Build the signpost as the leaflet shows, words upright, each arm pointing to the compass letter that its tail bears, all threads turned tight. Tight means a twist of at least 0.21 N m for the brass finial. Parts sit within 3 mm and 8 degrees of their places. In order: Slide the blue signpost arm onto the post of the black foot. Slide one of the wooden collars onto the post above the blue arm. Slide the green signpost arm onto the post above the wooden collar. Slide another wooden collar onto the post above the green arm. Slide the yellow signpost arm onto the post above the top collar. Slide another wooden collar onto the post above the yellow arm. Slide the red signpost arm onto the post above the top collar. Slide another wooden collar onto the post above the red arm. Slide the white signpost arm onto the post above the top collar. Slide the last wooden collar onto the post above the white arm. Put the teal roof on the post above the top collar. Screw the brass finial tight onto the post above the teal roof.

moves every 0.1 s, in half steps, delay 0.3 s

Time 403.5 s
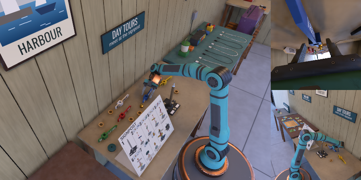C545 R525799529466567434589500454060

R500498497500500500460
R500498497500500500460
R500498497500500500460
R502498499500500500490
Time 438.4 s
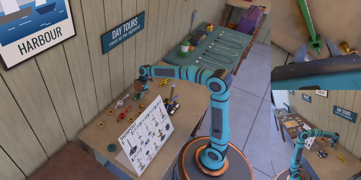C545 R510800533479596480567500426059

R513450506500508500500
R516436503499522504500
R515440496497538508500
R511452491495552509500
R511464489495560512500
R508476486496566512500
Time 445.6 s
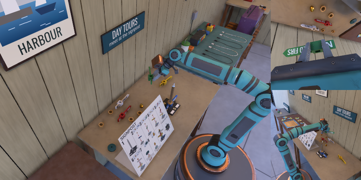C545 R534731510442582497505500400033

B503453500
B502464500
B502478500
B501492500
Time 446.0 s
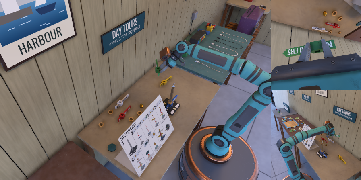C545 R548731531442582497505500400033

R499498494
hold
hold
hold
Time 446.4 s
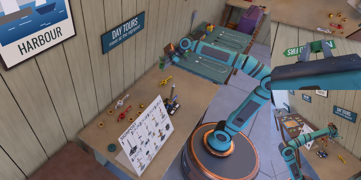C545 R554731541442582497505500400033

hold
hold
R513498486500488500500
R524498475500474500500
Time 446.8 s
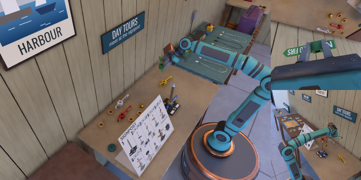C545 R553731540442582497505500400033

R541496457500456500500
R551498448500444500500
R559498439500436500500
R562502434500434500500
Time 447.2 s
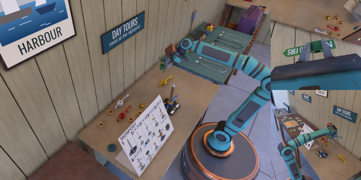C545 R556731537443582491515500401033

R559504432498434498500
R555510431498436498500
R542518433499444498500
R529524439498454499500
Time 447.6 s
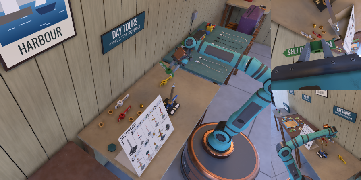C545 R566731526450581470552501415033

R514526451498470499500
R506522464498482499500
R502514479500492500500
hold
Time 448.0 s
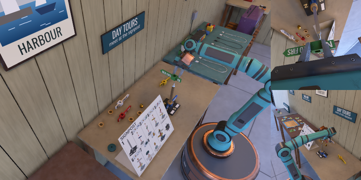C545 R573735515463581455578500437033

hold
hold
R501518498
R500538497501500498500
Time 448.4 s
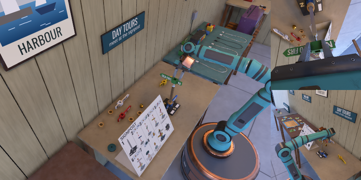C545 R573738511466581453581500441033

R500546497
R501542498
R503538500
R503546500
R503568500
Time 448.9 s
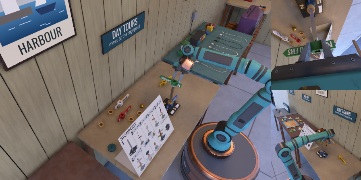C545 R573743511467582453581500441033

R500592500
R501612498
R501618498
R503612500
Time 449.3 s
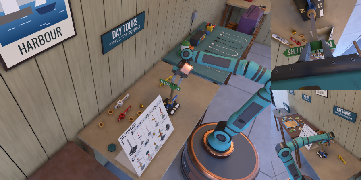C545 R573753511467582453581500441033

R503600500
R503576500
R503554500
R503530500
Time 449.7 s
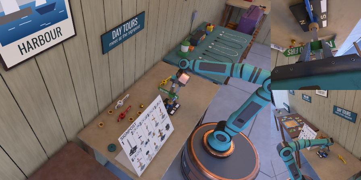C545 R573774511466582453581500441033

R501516498
R500504500
R500500500500500500527
hold
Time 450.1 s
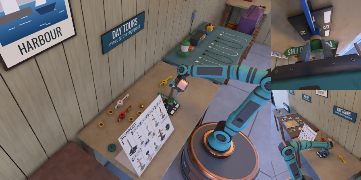C545 R573786511467582453581500441033

hold
hold
hold
hold
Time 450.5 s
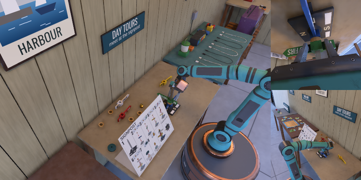C545 R573787511467582453581500441059

R510476510
R515456523
R504440538
R483440547499500502500
R451446546499502502500
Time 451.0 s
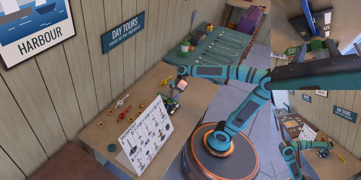C545 R574785512467582453581500441060

R430454535499504502500
R409466513499506502500
R395476491498506503500
R384492464498508503500
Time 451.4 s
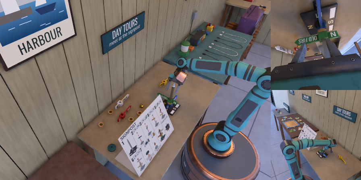C545 R569774520466581453580500441060

R377504443498510503500
R376514422498512503500
R380520413498514503500
R387526406498514503500
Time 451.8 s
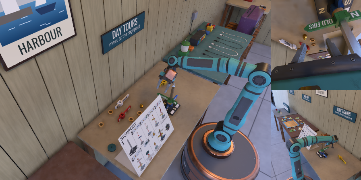C545 R549771518463581454578499437060

R388530403498514503500
R393536401497514505500
R398542400497514505500
R407552401496514507500
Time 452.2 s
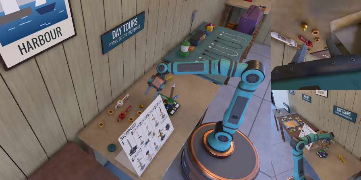C545 R527776502459580456572499431060

R416560409494512508500
R432566424494510508500
R450564442495506506500
R471554463
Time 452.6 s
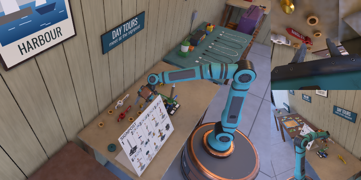C545 R508784484453578459566500425060

R485540480
R493524491
hold
hold
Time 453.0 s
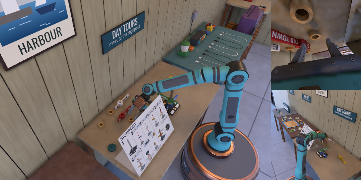C545 R498796474450576459563500423060

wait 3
R504496502
hold
R504496502
hold
